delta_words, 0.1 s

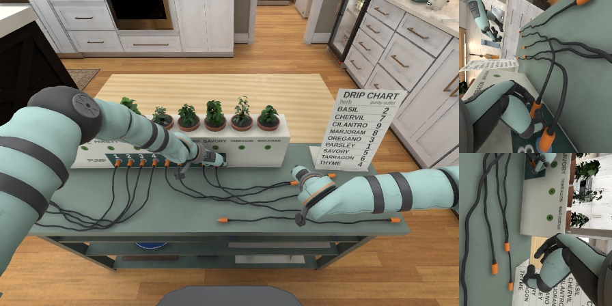R 235 512 330, 57 77 29, -45 0 89, 8, tips 15 25 91, 15 54 92, 5 37 62. L -48 589 450, 3 89 46, -100 0 6, 2, tips 16 -30 89, 15 -50 91, 6 -38 53. Base. Head 0 45. Camera 1411, 0 76 65, 100 0 0

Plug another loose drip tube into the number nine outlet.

R right 0 open 1t500501499m500500500 L up 1 away 3 cw 1 close 2t501483490i504517489m500501501 B500500500
